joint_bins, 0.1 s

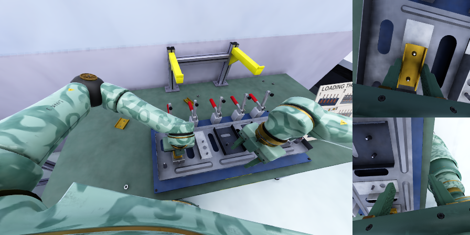R joints 78 59 -84 132 -124 98 102, 323 -191 173, -11 17 -98, -86 -52 0, 62. L joints 84 17 -108 118 -151 103 95, 343 49 93, 17 9 -98, 35 -94 -3, 35. Torso joints 362. Base. Head 10 52. Camera 132 12 592, 61 11 -79, 17 -98 0

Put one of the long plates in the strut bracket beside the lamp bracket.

128 128 128 128 128 128 128 143 127 128 127 127 127 127 129 59 128 128 128 128 128 128
